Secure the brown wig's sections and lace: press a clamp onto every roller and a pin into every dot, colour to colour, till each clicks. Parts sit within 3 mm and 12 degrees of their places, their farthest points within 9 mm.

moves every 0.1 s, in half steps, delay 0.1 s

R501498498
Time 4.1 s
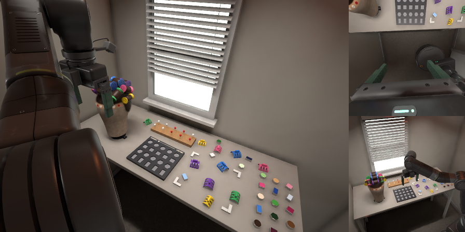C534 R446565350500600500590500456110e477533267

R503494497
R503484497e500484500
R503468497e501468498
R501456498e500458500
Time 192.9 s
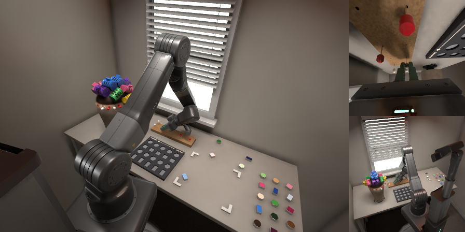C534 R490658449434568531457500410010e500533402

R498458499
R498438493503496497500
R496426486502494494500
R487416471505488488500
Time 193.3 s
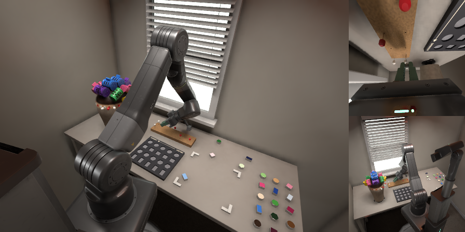C534 R490648449434569531459501409010e497527398

R478414458507482482500
R468420448509478476500
R464428444509474474500
R456434440510474472500
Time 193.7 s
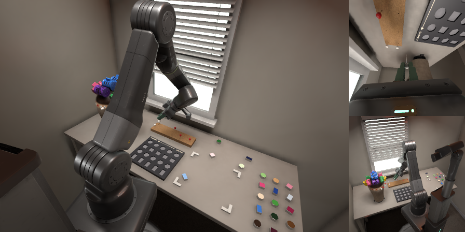C534 R485630439441576526472512405010e485511384

R450440438510474475500
R445444438510474475500
R442450439509474474500
R437454438510474472500
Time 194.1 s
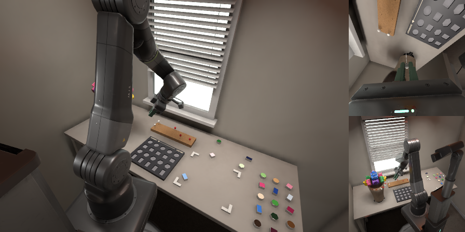C534 R474618427453585522495523403010e469498365

R435458438510474475500
R429460441510474475500
R428464445510474475500
R429470448510474475500
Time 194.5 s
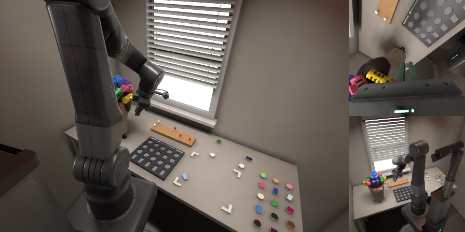C534 R459609414467592521519529406010e456492340

R428474453509476474500
R428478458509476474500
R429480464510474475500
R431484471512474476500
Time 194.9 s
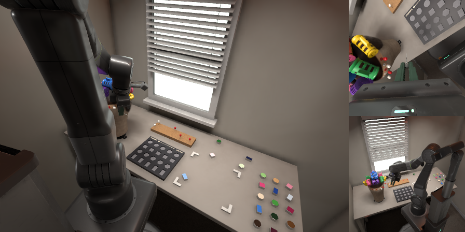C534 R444603404482595524542529414010e457492318

R431488476510474475500
R433492483510474475500
R435494490510474475500
R441498495509474474500
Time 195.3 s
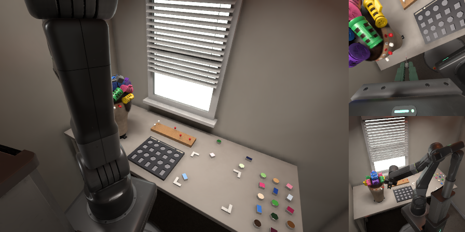C534 R429601400496595530563526427010e466493314

R446502502509474474500
R450506510510474475500
R457508517510474475500
R465510523510476475500
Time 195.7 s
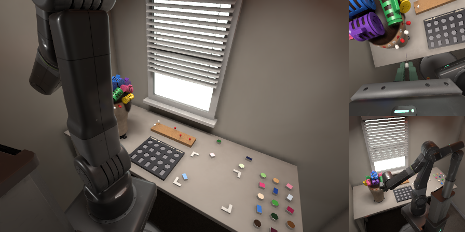C534 R418601401508592537580516442010e463492324

R473512527509476476500
R480514533508478478500
R488518537508482481500
R496518533506486487500
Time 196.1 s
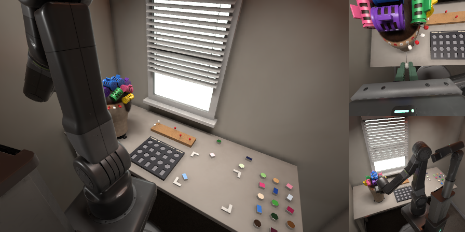C534 R412604407517588545590504458010e451491332

R502514523504490493500
R505506512503496497500
hold
hold
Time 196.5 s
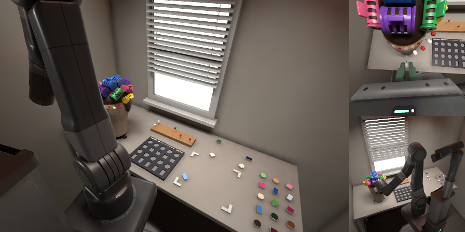C534 R412607411519585548593500463010e445492337

hold
hold
hold
R504500501
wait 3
R504502508
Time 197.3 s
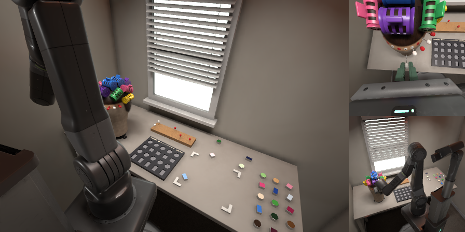C534 R412607411519585548593500463010e445492337

R507504516501500498500
R509504520
R509504520
R510504519
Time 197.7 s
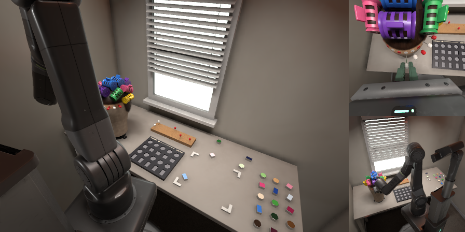C534 R414607415520585549593500463010e444492339

R510504519
R510504519
R509502518
hold
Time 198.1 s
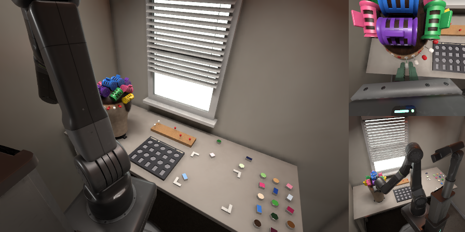C534 R415608418520585549593500463010e442492341

hold
hold
R502500504
R500500500500500500510
R500500500500500500505
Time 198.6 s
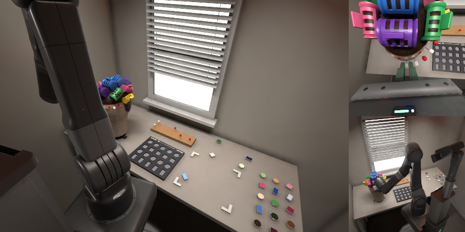C534 R415608418520585548593499463010e442492341

hold
hold
R500498497
R497488485
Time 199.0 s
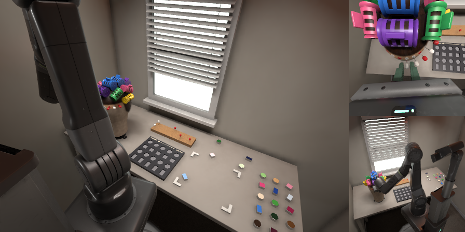C534 R415608418520585548593499463015e442492341

R493478468499500502513
R496472452496508507500
R505472441494516516500
R516480443491522524500
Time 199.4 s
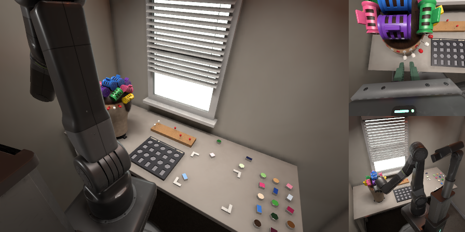C534 R414604411519587546591502459015e447492336

R529492449488524527500
R542500459488524527500
R551504464490526525500
R561508470490526525500
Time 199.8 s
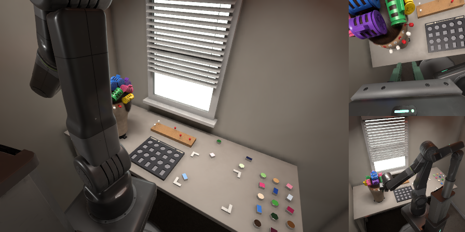C534 R421602400508592537581516443028e461492325

R569512477488526527500
R578514482488526527500
R581518487490524525500
R580520494489522522500
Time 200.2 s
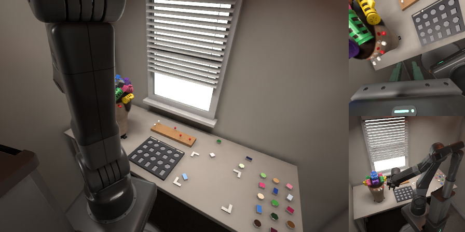C534 R436605395495596529564525427028e469494312

R578522500491522521500
R577524504492520519500
R579524508493520518500
R580524510492518516500
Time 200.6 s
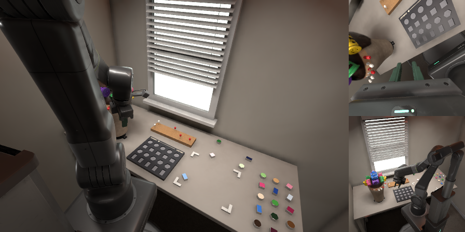C534 R453610395483595525547530417028e459494309

R585528514490520518500
R591532519491520521500
R596534523489522522500
R596536525489522522500
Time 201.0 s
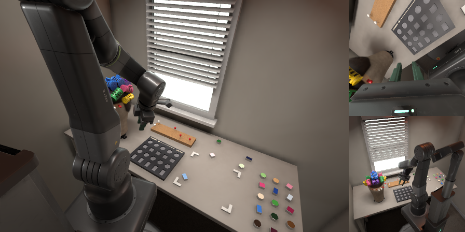C534 R471616398472593523529531409028e453491328

R596538528489522522500
R594538531489522522500
R591540534489522522500
R590540536491522521500
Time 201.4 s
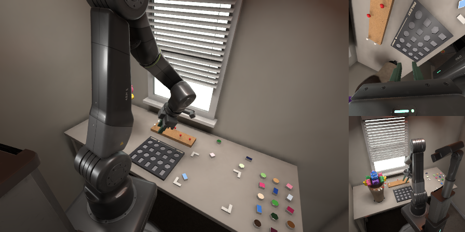C534 R492624404460589521508527404028e470495354

R587540539491524521500
R585542542491524524500
R579544545490524525500
R575544544490526525500
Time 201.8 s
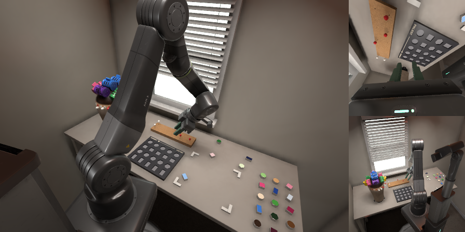C534 R511633413448582523487519403028e492506370

R567544545490526525500
R558544543491524524500
R545542540492522522500
R536542535493520518500
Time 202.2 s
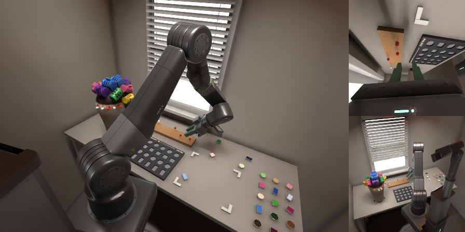C534 R525643422438573527467507406028e511522380

R522536526495514512500
R510528516498508509500
R502514507499506504500
hold
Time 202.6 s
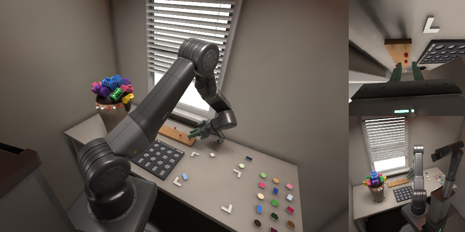C534 R530650428434568531458500409028e520533385

hold
hold
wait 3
R494498498
hold
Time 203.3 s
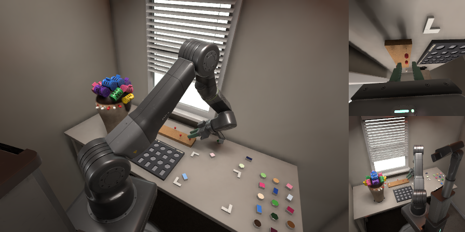C534 R530650428434568531457500410028e520533385

hold
hold
R497514497
R497530497502500501500
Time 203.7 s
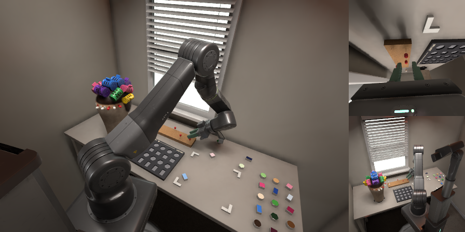C534 R529650428434568531457500410028e520533385

R497534497
R498528499
R498516499
hold
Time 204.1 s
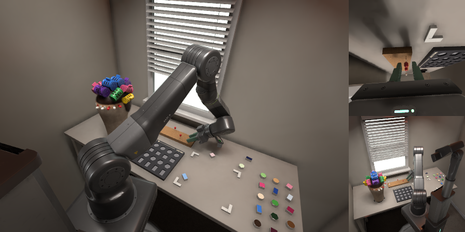C534 R529657427433568531457500410028e523538387

hold
R498498499500500500472
hold
hold
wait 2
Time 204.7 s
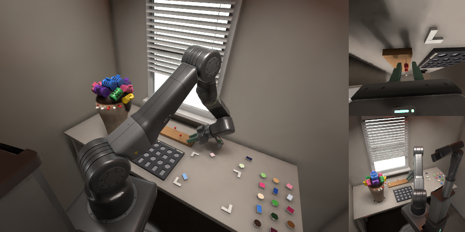C534 R529658427433568531457500410020e523538387

hold
R497494500
R497478500
R497458497500500497500
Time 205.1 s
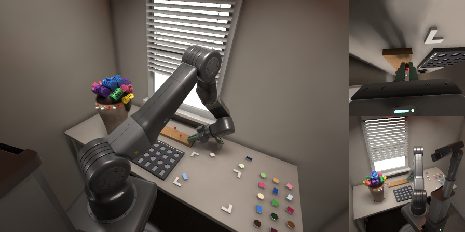C534 R529657427433568531457500410010e523538387

R492442488501496493500
R481434479503490490500
R463434466505484481500
R445438454506480474500
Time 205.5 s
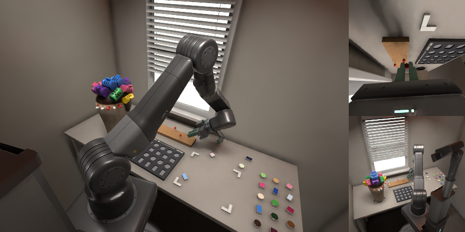C534 R528646425436570530460503408010e517528383

R430444450507476472500
R422450450507476472500
R416452454506478474500
R413454454505480475500
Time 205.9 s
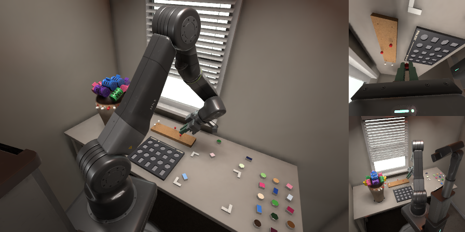C534 R514634415447581525477514404010e498510373

R411456457505480475500
R407458462505480475500
R404460465506480477500
R403464466507482480500
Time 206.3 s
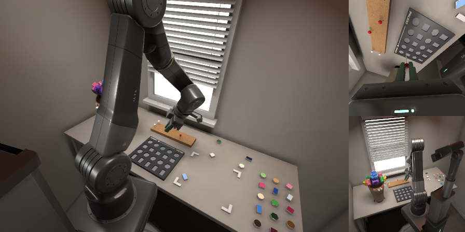C534 R495625407460589521495521402010e475497359

R403464469505482478500
R404464472505482478500
R404466475507482480500
R406470479505484481500
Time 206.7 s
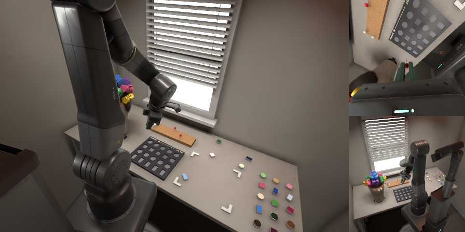C534 R474617400473594520513524404010e456491337

R409472484505484481500
R414474488505484481500
R415476492504484483500
R416476495504484483500
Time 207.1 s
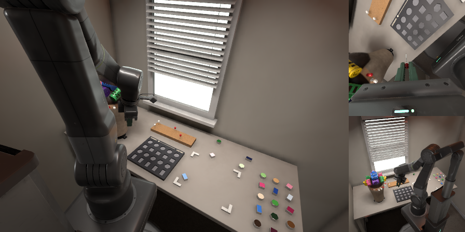C534 R454611396485597522528525407010e456492315

R413478498505482481500
R407478503506480477500
R400478508506480474500
R399480515505478473500
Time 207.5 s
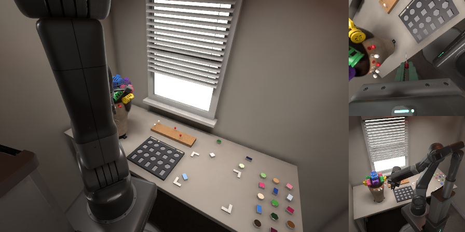C534 R435606396498597525544523413010e465493315

R405484520506476471500
R416490529506476471500
R428494534507476472500
R443500541509478471500
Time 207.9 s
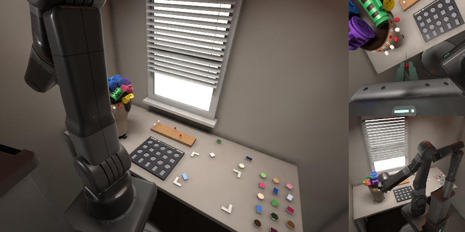C534 R415602400514594530563515424010e456491329

R457504542507478472500
R472512547506480477500
R486516545505482481500
R499518538504488485500
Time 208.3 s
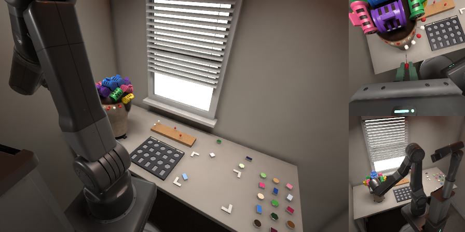C534 R405603409527589538576504435010e440492339

R507514526503494490500
R507508514
R503502503500498500500
hold
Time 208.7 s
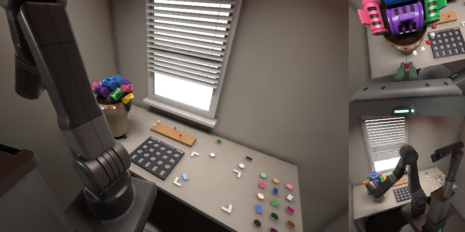C534 R405607415532585541580499440010e433494344

hold
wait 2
R504500501
R506500499
hold
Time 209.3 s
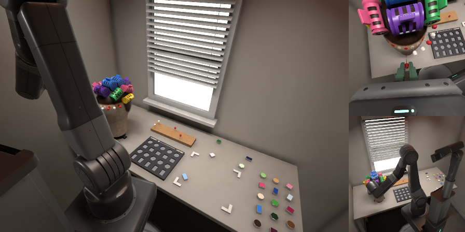C534 R405607415531585542580499441010e434494344

hold
R503500503
R506502508502502501500
R513502513
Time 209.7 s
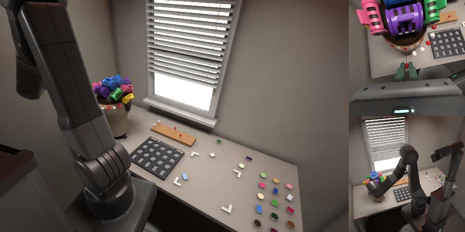C534 R405607415531585542581500441010e434494344

R517502517
R516504518
R514504517
R514504517
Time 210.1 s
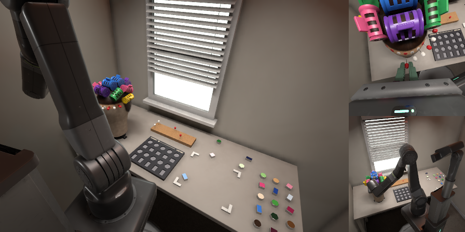C534 R408608419531585542580500440010e434494346

R516504516
R514502514
R511502509
hold
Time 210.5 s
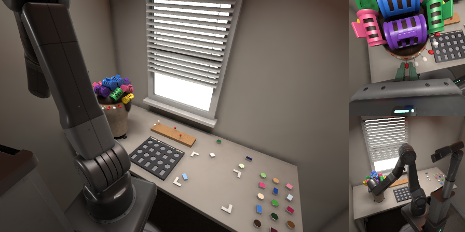C534 R410608421530586541580500440010e434494347

hold
R505500504
R501500498500500500510
R501500498500500500505
hold
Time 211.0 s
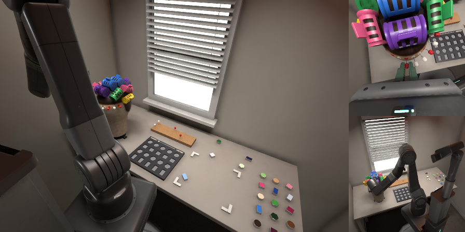C534 R410608421530586541580501440010e434494347

hold
hold
hold
R500496497
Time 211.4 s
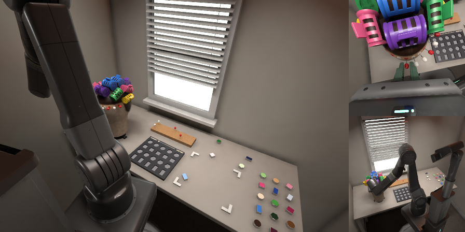C534 R410608421530586541580500440015e434494347

R492488488
R486478476499502502513
R494466464493508505500
R509460458487514510500
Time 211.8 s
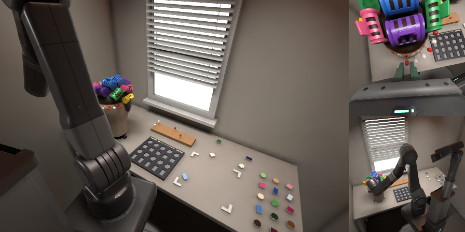C534 R408606419530586541580500440015e435494345

R530464460481520513500
R548472467480524517500
R563478474481526520500
R575480479484526523500
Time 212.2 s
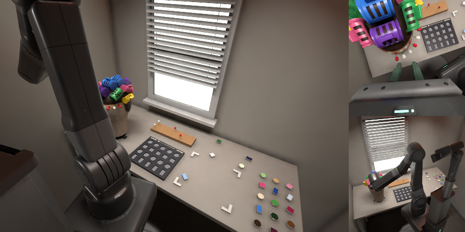C534 R413599411526593527571500429028e446492337

R582484485488526524500
R589490490491526524500
R592498496494526523500
R593504504496528523500
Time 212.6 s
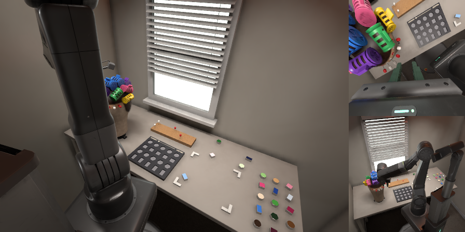C534 R430595407512598513555504417028e456491327

R591512513496530523500
R589520522496530520500
R582530529496530520500
R576540534495530519500
